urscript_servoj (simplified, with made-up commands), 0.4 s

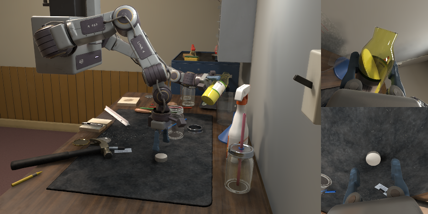R joints 112 -15 -18 91 -24 -20 -150, 417 -216 69, 0 0 -100, -26 -96 0, 72. L joints 59 38 97 63 -19 -15 128, 619 178 207, 82 -58 0, -34 -48 81, 67. Torso joints 646. Base. Camera 570 -1164 483, -16 95 -28, 99 17 1
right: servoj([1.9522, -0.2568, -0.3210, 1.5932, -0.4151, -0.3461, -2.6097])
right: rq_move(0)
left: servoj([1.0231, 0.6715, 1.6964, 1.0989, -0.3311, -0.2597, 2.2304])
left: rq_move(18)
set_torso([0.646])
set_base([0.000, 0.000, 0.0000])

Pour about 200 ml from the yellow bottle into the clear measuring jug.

right: servoj([1.9520, -0.2568, -0.3209, 1.5920, -0.4150, -0.3468, -2.6094])
left: servoj([1.0101, 0.6574, 1.7321, 1.0555, -0.3052, -0.2954, 2.3227])
left: rq_move(51)
